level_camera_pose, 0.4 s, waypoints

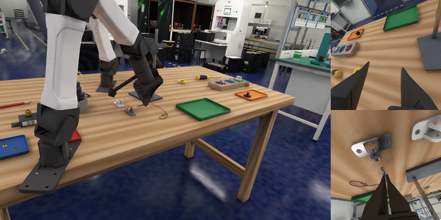R -49 324 777, 36 86 37, -56 -12 82, 5. L -27 254 1079, 78 51 -36, -62 57 -54, 75. Camera 353, 4 41 91, 100 -9 0
R488581444536586537444488582005 L493563520578551464438557446075

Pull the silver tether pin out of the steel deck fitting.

R488581444536586537444488582000
